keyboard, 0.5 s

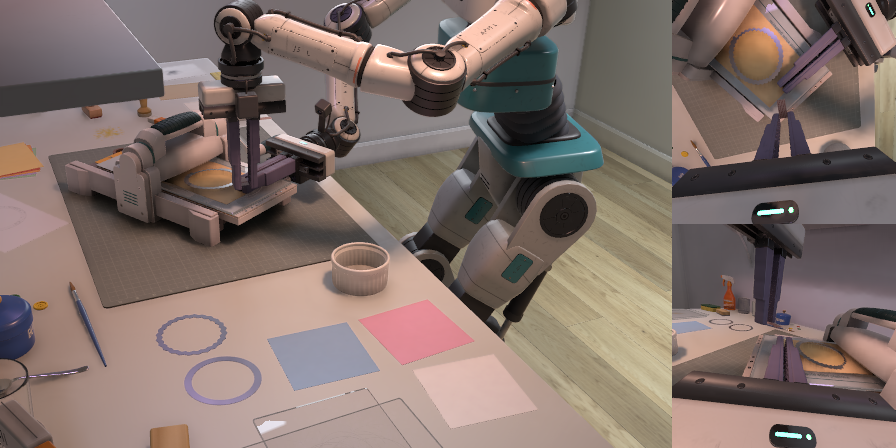R -147 622 1318, -63 3 -77, -77 0 63, 4. L -142 586 1258, -1 100 0, 95 1 30, 15. Camera 698, 1 47 88, 100 -1 0

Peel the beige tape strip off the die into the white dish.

R> z3 L> d89 f3 s62 q19 x2
